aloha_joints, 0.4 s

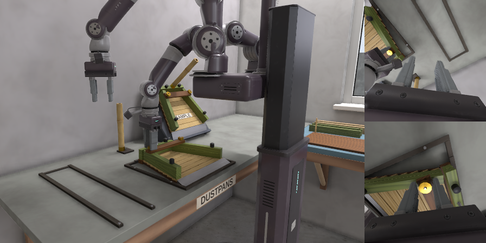R joints -64 69 17 56 0 38 165, 280 268 89, 0 0 -100, 98 -19 0, 33. L joints 42 0 57 79 1 43 -88, 333 435 289, 1 -1 -100, 71 70 0, 43. Torso joints 830. Base. Camera -456 922 388, 64 -74 -20, -75 -66 0
[0.737, 0.005, 1.002, 1.381, 0.012, 0.751, -1.535, 0.46, -1.123, 1.211, 0.290, 0.979, -0.002, 0.655, 2.887, 0.35, 0.830, 0.000, 0.000, 0.000]

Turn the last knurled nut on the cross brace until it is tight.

[0.737, 0.006, 1.002, 1.380, 0.012, 0.751, -1.535, 0.46, -1.124, 1.205, 0.292, 0.984, -0.001, 0.655, 2.782, 0.42, 0.830, 0.000, 0.000, 0.000]
